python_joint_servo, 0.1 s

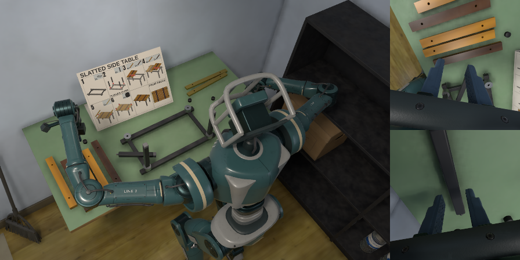R joints 67 82 -84 111 -105 65 -148, 413 -403 53, 21 1 -98, -1 100 1, 33. L joints 101 68 -83 82 -88 109 75, 459 456 274, -1 0 -100, 87 -49 -1, 33. Torso joints 363. Base. Camera -361 558 1416, 45 -37 -81, -55 -83 7
right.servo_j([1.162, 1.429, -1.462, 1.937, -1.840, 1.130, -2.585])
right.gripper.move(0.033)
left.servo_j([1.769, 1.189, -1.442, 1.434, -1.533, 1.898, 1.309])
left.gripper.move(0.033)
torso.move(0.363)
base.move(0.000, 0.000, 0.000)

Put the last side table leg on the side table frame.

right.servo_j([1.210, 1.402, -1.572, 1.902, -1.863, 1.068, -2.572])
left.servo_j([1.770, 1.189, -1.441, 1.433, -1.533, 1.899, 1.309])
